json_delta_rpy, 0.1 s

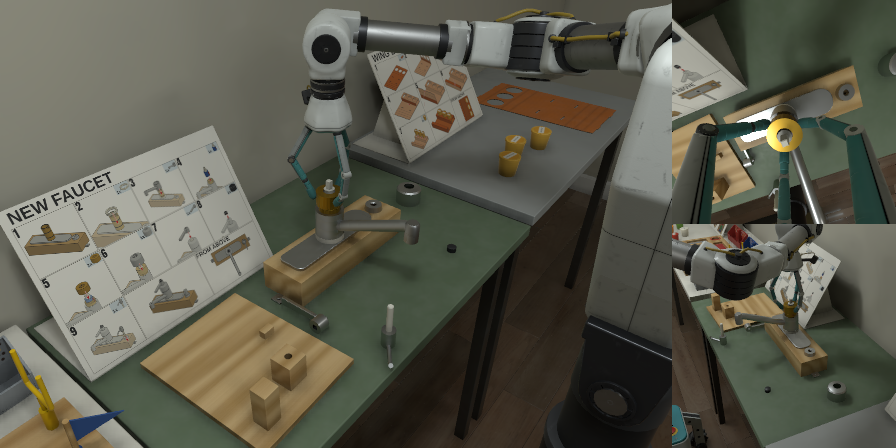R 582 -176 167, 0 -1 -100, -78 -63 0, 45, tips 0 -29 198, 26 15 199, -24 15 198. Base. Camera -18 521 718, 53 -64 -56, -77 -64 0

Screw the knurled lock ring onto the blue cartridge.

{"arm": {"rotation": {"roll": -0.1, "pitch": 0.1, "yaw": -12.0}, "grip": 0.17, "middle": {"middle_x": -1.1, "middle_y": 0.0, "middle_z": 0.0}}}
